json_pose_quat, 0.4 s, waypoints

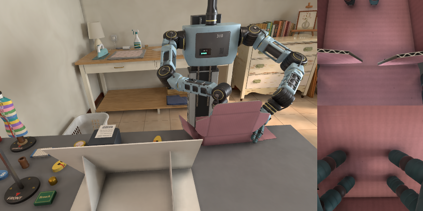R 517 -52 776, 0 0 -100, -6 100 0, 48, tips 18 -35 130, 19 29 130, -19 29 130, -19 -28 130. L 498 82 779, 3 -67 -74, -100 -4 0, 112, tips 19 89 117, 19 -92 115, -19 -78 124, -19 74 127. Base. Camera 1236 -293 1332, -88 -3 -47, -1 100 -6
{"right": {"position": [0.517, -0.052, 0.776], "rotation": [0.001, -0.028, 1.000, 0.000], "gripper": 0.048, "thumb": [0.018, -0.035, 0.130], "index": [0.019, 0.029, 0.130], "middle": [-0.019, 0.029, 0.130], "ring": [-0.019, -0.028, 0.130]}, "left": {"position": [0.498, 0.082, 0.779], "rotation": [0.249, 0.673, -0.645, 0.262], "gripper": 0.112, "thumb": [0.019, 0.089, 0.117], "index": [0.019, -0.092, 0.115], "middle": [-0.019, -0.078, 0.124], "ring": [-0.019, 0.074, 0.127]}, "base": [0.000, 0.000, 0.000]}

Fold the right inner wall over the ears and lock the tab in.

{"right": {"position": [0.516, -0.053, 0.767], "rotation": [-0.001, -0.027, 1.000, 0.001], "gripper": 0.062, "thumb": [0.018, -0.040, 0.131], "index": [0.019, 0.039, 0.131], "middle": [-0.019, 0.039, 0.131], "ring": [-0.019, -0.039, 0.131]}, "left": {"position": [0.502, 0.084, 0.778], "rotation": [0.259, 0.671, -0.641, 0.268], "thumb": [0.019, 0.062, 0.130], "index": [0.019, -0.057, 0.134], "middle": [-0.019, -0.033, 0.134], "ring": [-0.019, 0.027, 0.134]}}
